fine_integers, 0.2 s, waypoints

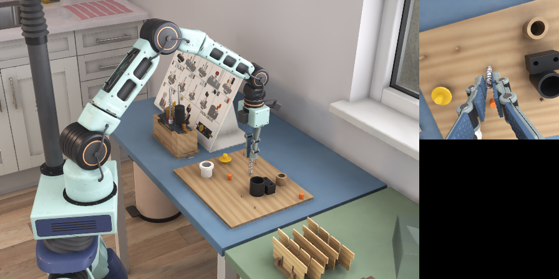R 543 238 87, 0 1 -100, 41 -91 -1, 12. Base. Camera 188 -1323 1001, 12 87 -48, 99 -13 1
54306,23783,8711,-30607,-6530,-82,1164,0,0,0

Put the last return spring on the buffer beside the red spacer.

54134,24008,10511,-30610,-6526,-76,834,1,1,0
